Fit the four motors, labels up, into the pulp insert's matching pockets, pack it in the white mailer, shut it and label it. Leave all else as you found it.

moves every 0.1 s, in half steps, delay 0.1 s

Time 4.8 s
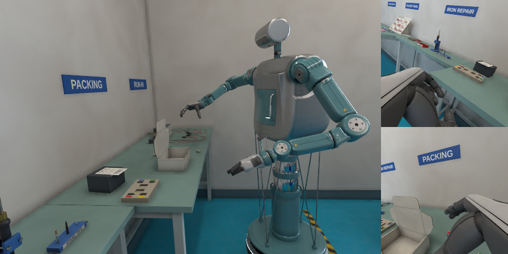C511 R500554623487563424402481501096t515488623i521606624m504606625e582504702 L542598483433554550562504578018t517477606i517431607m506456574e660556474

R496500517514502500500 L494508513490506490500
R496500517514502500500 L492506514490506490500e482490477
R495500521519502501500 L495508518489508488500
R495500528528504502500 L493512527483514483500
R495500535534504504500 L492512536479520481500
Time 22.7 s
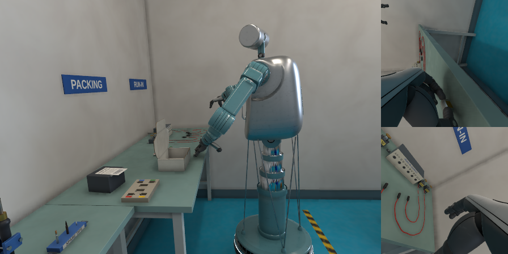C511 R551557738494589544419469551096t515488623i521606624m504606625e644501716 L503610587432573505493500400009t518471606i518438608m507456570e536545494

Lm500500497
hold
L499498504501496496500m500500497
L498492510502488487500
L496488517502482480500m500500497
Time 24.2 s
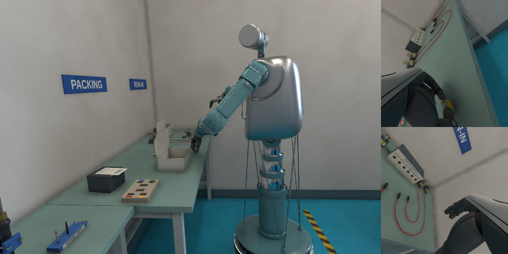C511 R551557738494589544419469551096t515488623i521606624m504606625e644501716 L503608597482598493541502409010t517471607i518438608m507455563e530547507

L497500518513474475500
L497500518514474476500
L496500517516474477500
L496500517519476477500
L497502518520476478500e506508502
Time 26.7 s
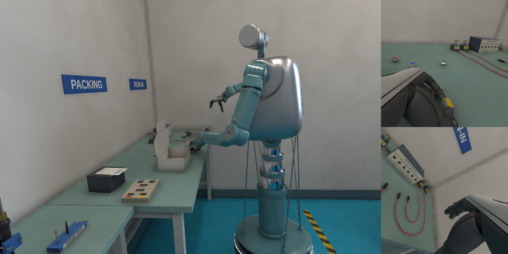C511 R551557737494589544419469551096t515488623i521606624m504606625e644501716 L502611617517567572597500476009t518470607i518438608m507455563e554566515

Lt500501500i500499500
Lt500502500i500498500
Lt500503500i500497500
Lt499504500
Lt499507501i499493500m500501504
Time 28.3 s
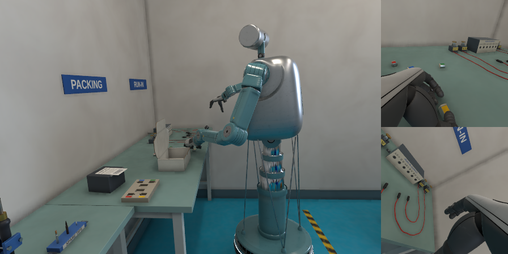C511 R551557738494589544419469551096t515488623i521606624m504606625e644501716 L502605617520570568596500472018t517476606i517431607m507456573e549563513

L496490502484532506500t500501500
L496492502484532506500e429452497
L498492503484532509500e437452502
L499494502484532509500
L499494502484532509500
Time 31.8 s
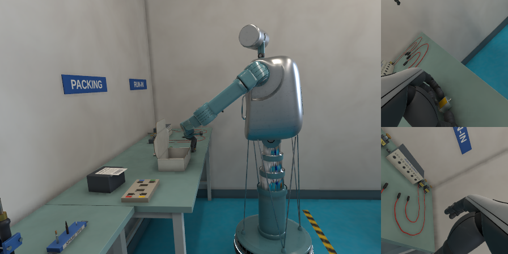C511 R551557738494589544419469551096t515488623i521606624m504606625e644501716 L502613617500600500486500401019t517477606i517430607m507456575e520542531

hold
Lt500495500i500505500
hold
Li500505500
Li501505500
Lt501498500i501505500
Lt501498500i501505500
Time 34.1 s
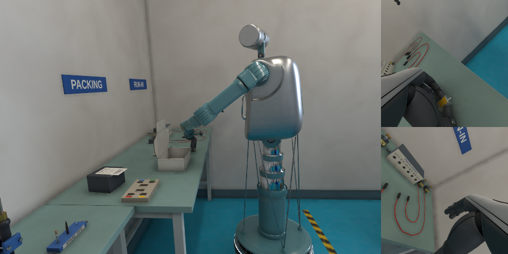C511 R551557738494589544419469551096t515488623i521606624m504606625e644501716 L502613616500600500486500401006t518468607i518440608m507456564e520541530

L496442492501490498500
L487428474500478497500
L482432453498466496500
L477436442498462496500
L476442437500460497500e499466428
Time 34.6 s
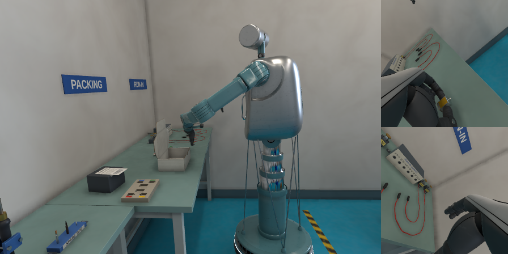C511 R551557738493589544419469551096t515488623i521606624m504606625e644501716 L499598609502600499505499400006t517469607i518440608m507455562e517534516

L477448432498460496500
L479450429498462496500
L480454427497462493500
L481458426497460493500
L482462424496460495500
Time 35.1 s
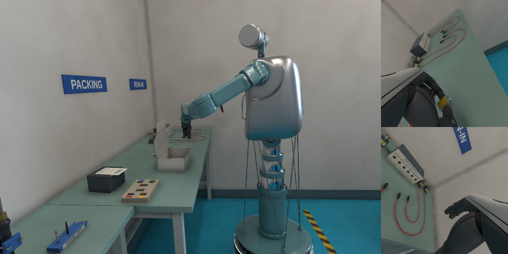C511 R551557738494589544419469551096t515488623i521606624m504606625e644501716 L493584591506600499540497408006t517469607i518440608m507455562e520526498

L483464422496462495500
L485466421499462494500
L486468419499462494500
L488472416497462493500
L490476417497462493500
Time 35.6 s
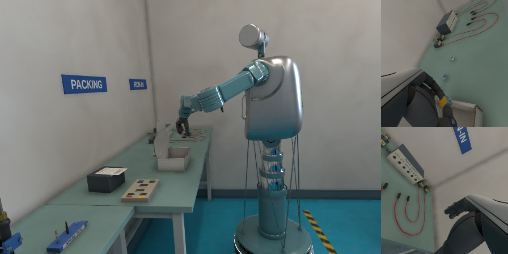C511 R551557738493589544419469551096t515488623i521606624m504606625e644501716 L489575569510599500570493429006t517469607i518440608m507455562e527518482

L491478415499462494500
L494482415499462494500
L496484414499462494500
L498488413501460496500
L499490411502460497500
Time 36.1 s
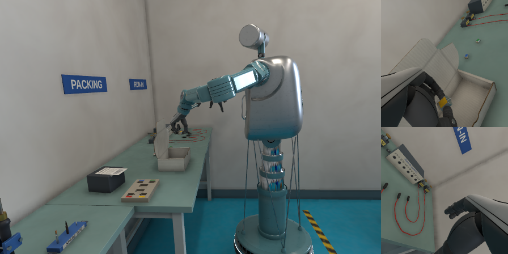C511 R551557738493589544419469551096t515488623i521606624m504606625e644501716 L487570549515599504588489455006t517469607i518440608m507455562e536510472

L502494411501462496500
L503496412502462497500
L504500410502462497500
L507502410501462498500
L509506411503462500500e546460483
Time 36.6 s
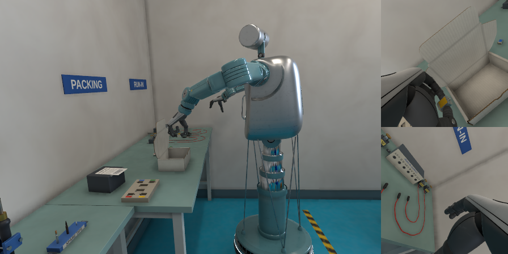C511 R551557738493589544419469551096t515488623i521606624m504606625e644501716 L487569523515598512599486492006t517469607i518440608m507455562e552494461

L510508412503462500500e544466487
L512508413502460501500e541468490
L515510413500460503500e540468492
L518516415500462503500
L516516414502462504500
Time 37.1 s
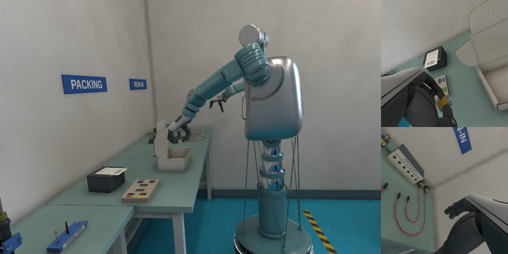C511 R551557738494589544419469551096t515488623i521606624m504606625e644501716 L490571499508598519595487528006t517469607i518440608m507455562e563486458

L518518415502462504500
L520520416500460503500
L521522417499460504500
L521524417498462506500
L522524420498462506500
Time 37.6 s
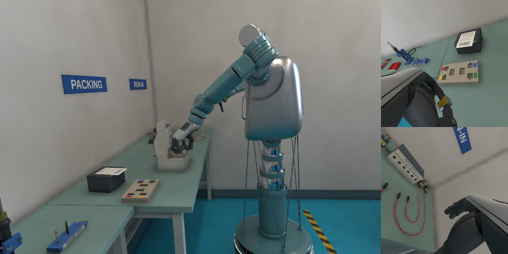C511 R551557738494589544419469551096t515488623i521606624m504606625e644501716 L495576476497598521579490560006t517469607i518440608m507455562e570482458

L523524421498462506500
L525526420498462506500
L525526420498460506500
L523526421498460503500
L523526421498462503500
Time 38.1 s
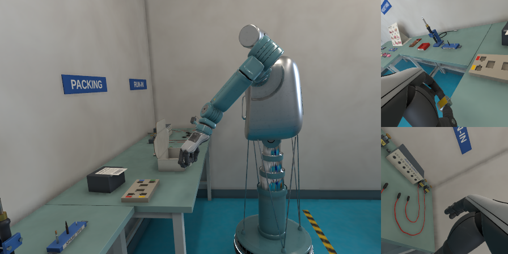C511 R551557738494589544419469551096t515488623i521606624m504606625e644501716 L500583457486597517557494582006t517469607i518440608m507455562e572484457

L523526421497462505500t500495496i501505498
L523524421497460505500
L523524421495460504500
L523524418495462504500
L520520419498462503500
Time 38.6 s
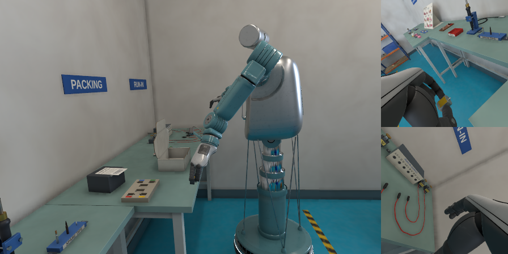C511 R551557738494589544419469551096t515488623i521606624m504606625e644501716 L506589435477597508524498597006t518468606i518439608m507455562e570488457

L519516418498460503500
L517512417496462502500
L513508422498464503500
L508504433499470502500
L503500461499482502500
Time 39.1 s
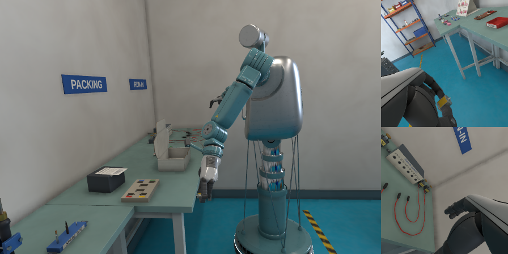C511 R551557738494589544419469551096t515488623i521606624m504606625e644501716 L510594412473596497489500599006t518468606i518439608m507455562e564493457

hold
L501498498498498499500
hold
hold
B501500499
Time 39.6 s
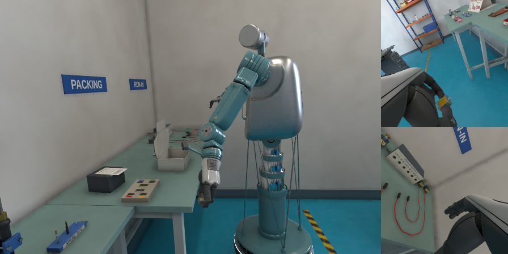C511 R551557738494589544419469551096t515488623i521606624m504606625e644501716 L511593407473596494480500598006t518468606i518439608m507455562e562494458

B505498490
B511495473
B517492456
B522490445
L499500502500500500500 B524489440
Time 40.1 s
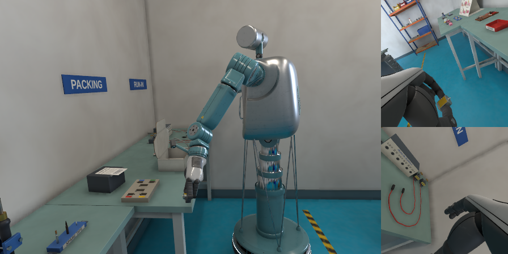C511 R560557745497589545424469557096t515488623i521606624m504606625e651501717 L494594419473596496488500599006t518468606i518439608m507455562e549494466

B523489442
B519490450
B514493464
B507497483
hold
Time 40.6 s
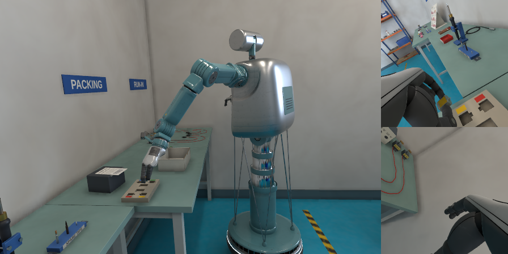C511 R586557764506590544436469571096t515488623i521606624m504606625e670501717 L456593457473596502508500600006t518468606i518439608m507455562e519494492

hold
hold
hold
hold
hold
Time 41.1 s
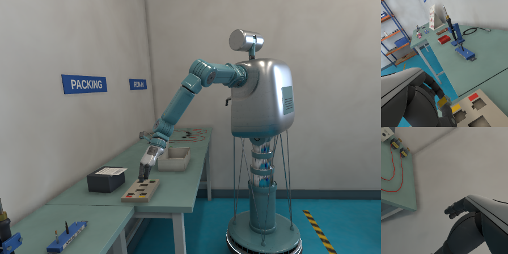C511 R587557764506589544437469571096t515488623i521606624m504606625e670501717 L456594458473596502508500600006t518468606i518439608m507455562e519494492

L496514499
L493528500500502500500
L490534500
L490530500
L496520499
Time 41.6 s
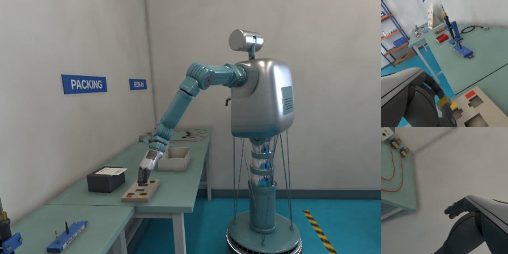C511 R587557764506589544437469571096t515488623i521606624m504606625e670501717 L454599458473596502509500600006t518468606i518439608m507455562e514499495

hold
hold
hold
L500514500
L500528500502502501500
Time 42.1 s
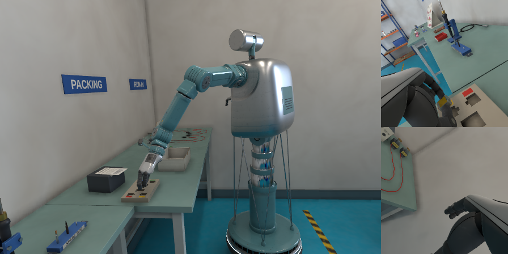C511 R587557764506589544437469571096t515488623i521606624m504606625e670501717 L454601458473596502509500600006t518468606i518439608m507455562e513500496

L500532500
L500526500
L499520502
L500514500
hold
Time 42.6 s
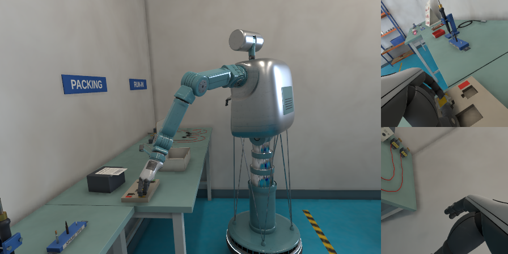C511 R587557764506589544437469571096t515488623i521606624m504606625e670501717 L454608458472596503510499599006t518468606i518439608m507455562e509505500

L503502500
hold
L504500501
L504500501
L504500498499500494500
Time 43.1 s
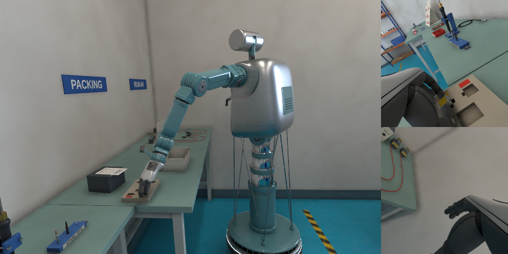C511 R587557764506589544437469571096t515488623i521606624m504606625e670501717 L454609458472596503510499599006t518468606i518439608m507455562e510505499

L501498498498500486500
L498500499497500476500
L497502500498500472500
L496502502498500474500
L499500502499500484500
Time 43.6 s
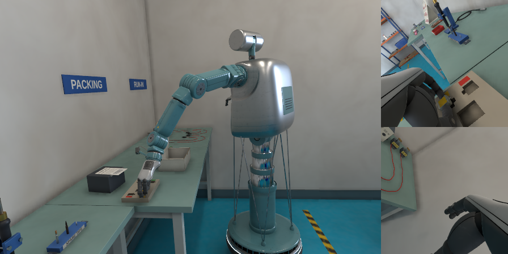C511 R587557764506589544437469571096t515488623i521606624m504606625e670501717 L455609457491600501510500600006t518468606i518439608m507455562e507508502

hold
hold
hold
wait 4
L500502500t500498499i500503499
Lt500499500i500501500
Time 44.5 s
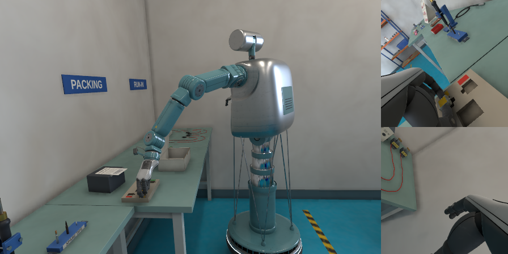C511 R587557764506589544437469571096t515488623i521606624m504606625e670501717 L455609458494600501510500600006t518468606i518439608m507455562e507508503

Lt500501500i500499500
Lt500502500i500498500
Lt500503501i500498500
Lt500504501i500497500
Lt499507501i499493500m500501504
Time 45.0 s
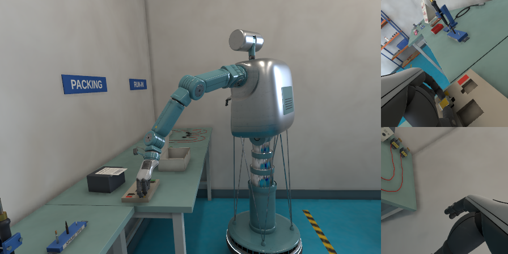C511 R587557764506589544437469571096t515488623i521606624m504606625e670501717 L455609457494600501510500600010t518470607i518437608m507455562e507508503

Lt499508501i499493500m500501506
Li499496500m500500506
Lt500504500i500499500m500500506
Lt500501500i500501500m499500507
Lt500498499i500502499m500500504
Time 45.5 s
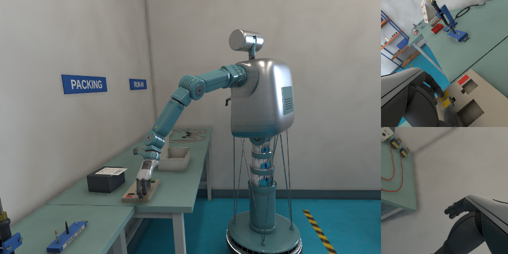C511 R587557764506589544437469571096t515488623i521606624m504606625e670501717 L455609457494600501510500600019t517477606i517431607m507456570e507508503

Lt500495499i500504499m500500499
Lt501494499i501505499m500500497
L501500498t501494499m500500497
L501500498t500502501i499497501m500500503
Li499496501
